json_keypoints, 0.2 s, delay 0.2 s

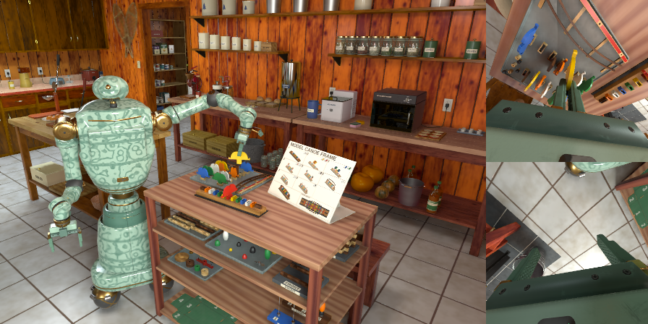R 372 -295 617, 0 0 -100, 0 100 0, 110. L 369 592 970, -13 -17 -98, 85 -53 -2, 6. Base. Camera 2040 -100 1569, -87 37 -34, 39 92 0
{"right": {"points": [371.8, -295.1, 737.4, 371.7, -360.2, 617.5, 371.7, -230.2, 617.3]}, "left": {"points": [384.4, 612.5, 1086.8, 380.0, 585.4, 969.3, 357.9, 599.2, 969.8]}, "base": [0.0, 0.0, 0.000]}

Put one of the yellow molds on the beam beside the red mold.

{"right": {"points": [371.8, -295.2, 737.4, 371.7, -360.3, 617.4, 371.8, -230.3, 617.3]}, "left": {"points": [465.1, 569.9, 1098.5, 471.1, 543.6, 981.1, 451.3, 545.6, 981.4]}, "base": [0.0, -0.1, 0.000]}
